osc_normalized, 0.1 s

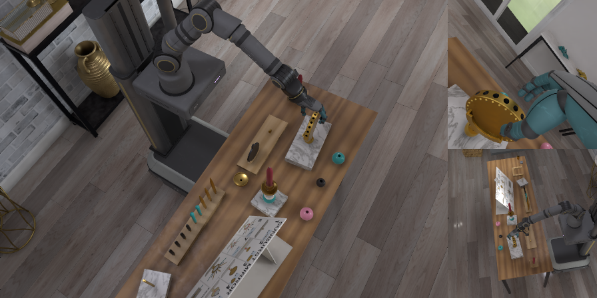R 617 92 945, 5 0 -100, 99 11 5, 50, tips 13 9 105, 18 71 105, 3 73 105. Base. Camera 851 -629 2103, -33 34 -88, 83 55 -10

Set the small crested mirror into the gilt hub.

[0.000, 0.002, 0.012, 0.000, 0.000, 0.000, -0.26, 0.000, 0.000, 0.000, 0.000, 0.000, 0.000, 0.000, 0.000, 0.000, 0.000, 0.000, 0.000]
